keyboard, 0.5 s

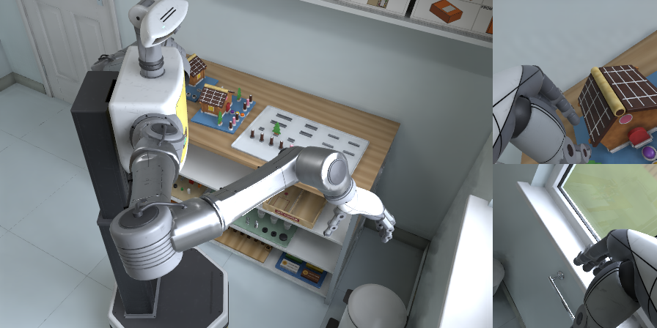R 272 769 605, 0 100 0, 100 0 3, 104, tips 9 -10 133, 25 112 135, 7 113 135, -11 113 131. L -338 1104 1907, 6 99 9, -44 11 -89, 15, tips 15 -29 134, 17 -73 136, 7 -47 80, -11 -43 71. Base. Camera 1265, 3 69 72, 100 -4 0

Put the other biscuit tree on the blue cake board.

R> d1 L> d95 r11 s71 k1
